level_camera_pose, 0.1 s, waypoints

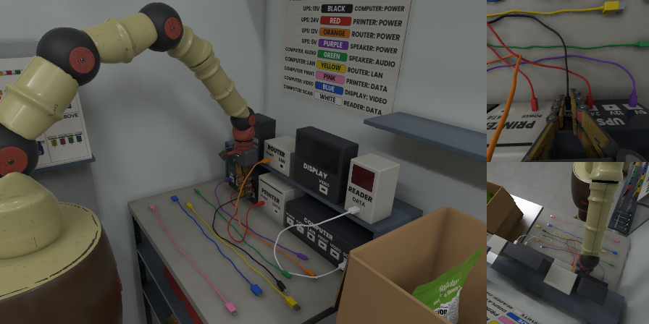R 13 606 1135, 5 100 3, -54 0 84, 11. Base. Camera 660, 0 40 92, 100 0 0
R503652534505600503446500584011 B500500500

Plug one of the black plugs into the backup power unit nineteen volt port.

R504652534505600503445500584021
